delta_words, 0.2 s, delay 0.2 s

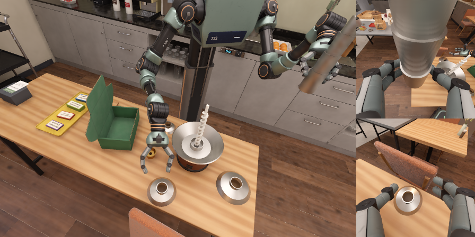R -28 631 327, 4 60 -80, -99 -11 -13, 72, tips 0 -45 145, 12 44 146, -12 44 147. L 525 292 541, -35 52 -78, -91 0 41, 48, tips 0 33 145, 12 -32 146, -12 -33 147. Base. Camera 814, 6 72 69, 100 -9 0

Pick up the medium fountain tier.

R right 11 down 46 away 12 tipaway 14 tipleft 1t500500500i500501500m500500500 L up 1 tipaway 0 close 15t500473492i500521495m500521495 B500500500
